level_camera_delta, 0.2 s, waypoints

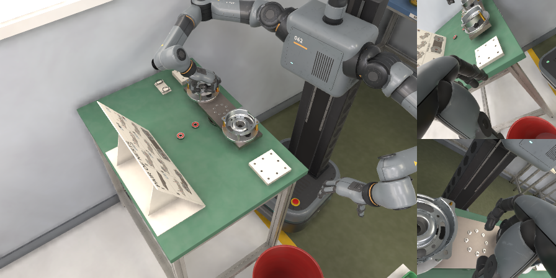R -35 983 1024, 1 100 -2, 99 -1 13, 24, tips 18 19 107, 27 75 109, 6 44 75, -13 40 66. L 387 982 534, 0 100 0, 70 0 -71, 96, tips 17 13 122, 29 -106 123, 6 -107 125, -18 -107 121. Base. Camera 1124, -2 78 62, 100 3 0

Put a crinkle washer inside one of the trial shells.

R460510540502468501497t500500500i500499500m500500499r500500500 L499501500500499500500 B500500500
